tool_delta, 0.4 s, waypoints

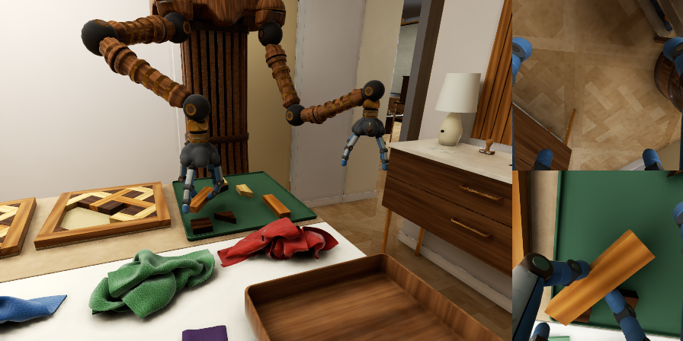R -176 387 894, 1 100 0, 97 -1 -24, 34, tips 0 -27 178, 120 0 175, 0 27 178, -116 0 177. L 464 349 1193, 0 100 0, -90 0 -43, 195, tips 0 110 179, 110 0 179, 0 -110 179, -110 0 179. Base. Camera 466, 0 32 95, 100 -1 0

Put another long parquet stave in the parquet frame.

R471400500501500555485t500511495i497500501m500484493 L500500500 B500500500
